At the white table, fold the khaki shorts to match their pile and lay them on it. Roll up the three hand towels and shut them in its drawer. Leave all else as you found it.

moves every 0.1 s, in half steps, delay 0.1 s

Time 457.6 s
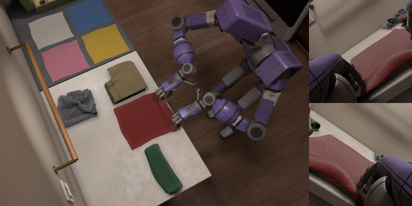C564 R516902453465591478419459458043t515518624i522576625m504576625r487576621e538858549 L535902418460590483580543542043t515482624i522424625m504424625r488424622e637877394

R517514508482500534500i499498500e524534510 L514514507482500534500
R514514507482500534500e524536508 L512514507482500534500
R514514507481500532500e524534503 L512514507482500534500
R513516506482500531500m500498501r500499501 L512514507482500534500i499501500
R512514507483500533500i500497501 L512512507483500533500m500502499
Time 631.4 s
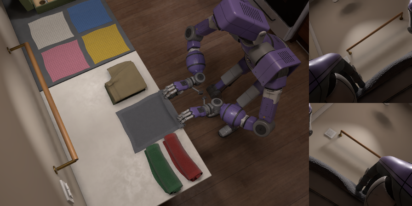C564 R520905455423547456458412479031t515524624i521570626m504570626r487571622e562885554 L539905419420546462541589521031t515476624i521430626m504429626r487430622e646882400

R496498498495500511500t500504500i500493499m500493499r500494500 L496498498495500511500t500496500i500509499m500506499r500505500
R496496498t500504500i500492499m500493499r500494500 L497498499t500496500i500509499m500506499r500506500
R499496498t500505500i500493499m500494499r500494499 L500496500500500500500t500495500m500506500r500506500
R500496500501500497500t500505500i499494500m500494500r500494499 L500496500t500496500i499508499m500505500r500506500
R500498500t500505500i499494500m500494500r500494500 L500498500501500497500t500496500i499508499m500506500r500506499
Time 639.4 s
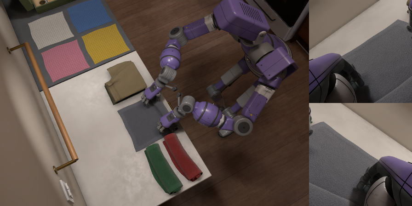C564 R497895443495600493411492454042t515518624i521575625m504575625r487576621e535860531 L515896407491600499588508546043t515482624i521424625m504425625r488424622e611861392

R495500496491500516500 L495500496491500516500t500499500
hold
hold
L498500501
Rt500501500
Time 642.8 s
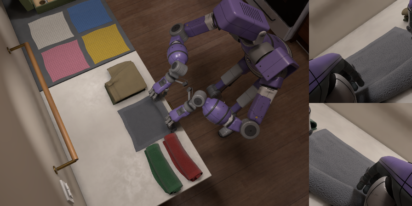C564 R509893449490599491412487455042t515519624i521575625m504575625r487576621e538864539 L527893414487599497588514546042t515482624i521424625m504425625r488424622e621864389

R501526502 L503526501
R500522500 L499522498
R500516500 L500516500
R500512500 L500512500
R500508500
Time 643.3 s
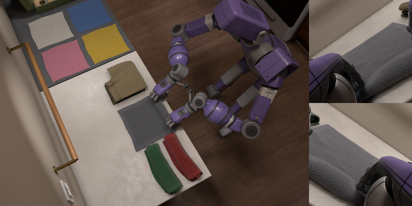C564 R509898449490599490412486455042t515519624i521575625m504575625r487577621e539866540 L528898414486599496588514546042t515482624i521424625m504425625r488424622e622866390

Rr501499500
L500504500r499500499
R500502500500500500500
hold
R507502503 L507504503
R512502507i501501501 L512504507m500499501
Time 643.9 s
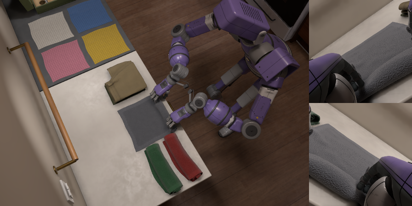C564 R510899449489599490412486455042t515519624i521576625m504576625r488576621e539866540 L529899414485599496588515546043t515482624i521424625m504424625r487424621e622866390

R516502509 L516504509
R516502509500500500500r499499501 L518504509498500501500i500501500r500500501
R517502508499500503500i500498500m500499500 L518508509493500512500i500502500e523506494
R518504509499500506500 L519512511488500522500r501501501
R519506511493500514500 L521514510486500529500m500501500
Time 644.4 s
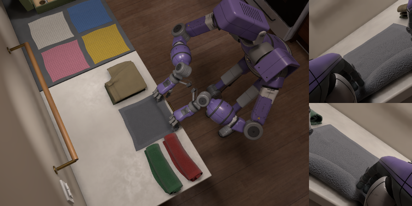C564 R514899451486598489413482455042t515519624i521576626m504575625r487576622e541868543 L533900416474596490585528545043t515482624i521424626m504423626r488423622e628868389

R519510511486500526500i500498499e520516533 L521514510484500530500i500502500
R519514511482500531500r500500499 L519516511482500531500m500501499r500502499
R518514509482500534500 L519516511483500533500i500503500m500502499
R518514509482500534500i499498500 L519516511483500533500
R518514509483500533500 L518516509483500533500
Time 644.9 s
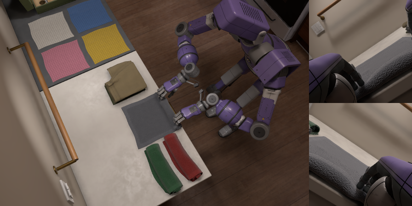C564 R518901453461589476421454460042t515519624i521576625m504575625r487576621e548874551 L536902418450583477574555539043t515482624i521424626m504424625r488425621e640875393

R518514509483500533500 L516516509483500533500e532522519
R517514508482500534500i500497500 L516516509483500533500m500502500e527520518
R516516509482500534500 L516516509482500534500i500503499
R514514507482500534500e526518509 L513516508482500531500
R507514503483500533500 L508512504487500523500
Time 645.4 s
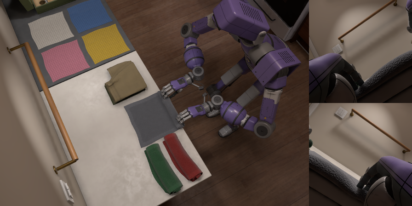C564 R521904455434565462442424471041t515519624i521575626m504575625r487576621e556880556 L539904420426558465551582527042t515482624i521425625m504424625r488424621e647881398

R502514499485500532500r500498500 L502508503491500516500
R501510497490498521500 L500506500
R500506500494498509500m500501500 Lr499500500
R500502500497500502500i500498499
R499502498
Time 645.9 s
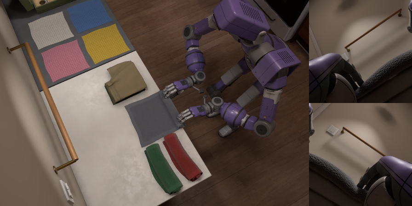C564 R521905455427553458452415476042t515519624i521575625m504576625r487576621e559883555 L539904420424553463547585524042t515482624i521425625m504425625r487424621e647882400

Rr501499500 Li500502500
Rm500499500
Rt500502500i500497500m500497500r500497500 L500504500501500502500t500497500i500503500m500504500r501503500
R499500498499500506500t500505500i500496500m500495500r500495500 L499502498499500506500t500495500i500505500m500505500r501505500
R496500498497500509500m500495500 L497502499496500508500t500495500m500505500
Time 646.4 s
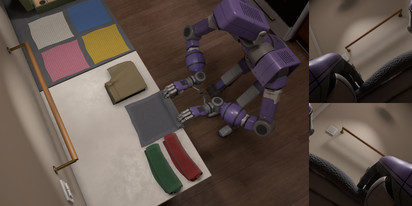C564 R521904455426552458454414476038t515520624i521574625m504574625r488574622e559883554 L539904420422551463545586524039t515480624i521426625m504426626r488426622e647882400

R496500498495500511500t500504500i500496500m500495500r500495500 L496500498494500509500t500495500i500505500m500506500r500505500
R496498498495500511500t500504500m500495500r500495500 L496500498495500511500t500496500i500505500m500506500r500505500
R496498498492500510500t500504500i500497501m500495500r500495500 L496498498495500511500t500496500i500505500m500506500r500505500
R496496498494500509500t500504500i500497501m500494500r500495500 L496498498494500509500t500496500i500506500m500506499r500505500
R497496499t500504500i500496500m500494500r500495500 L497498499t500496500i500506500m500507499r500505500
